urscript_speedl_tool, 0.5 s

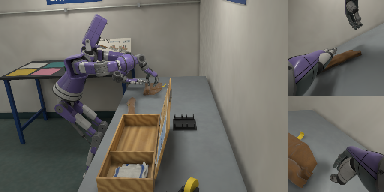R 15 655 1895, -14 99 7, 99 14 -1, 20, tips 15 29 124, 21 64 125, 4 64 125, -12 65 121. L -90 765 2072, 44 89 -13, -90 44 -4, 30, tips 55 -104 75, 27 -143 96, 4 -154 102, -18 -145 98. Base. Camera 1628, -2 37 93, 100 6 0

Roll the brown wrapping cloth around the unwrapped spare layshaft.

speedl(in_tool([0.000, 0.000, 0.000, 0.00, 0.00, 0.00]), a=5) # right
rq_move(201) # right
set_thumb([0.000, 0.000, 0.000]) # right
set_index([0.000, 0.000, 0.000]) # right
set_middle([0.000, 0.000, 0.000]) # right
set_ring([0.000, 0.000, 0.000]) # right
speedl(in_tool([-0.003, 0.033, 0.021, 0.15, 0.03, -0.01]), a=5) # left
rq_move(176) # left
set_thumb([0.000, 0.000, 0.000]) # left
set_index([0.000, 0.000, 0.000]) # left
set_middle([0.000, 0.000, 0.000]) # left
set_ring([0.000, 0.000, 0.000]) # left
set_base([0.000, 0.000, 0.000])
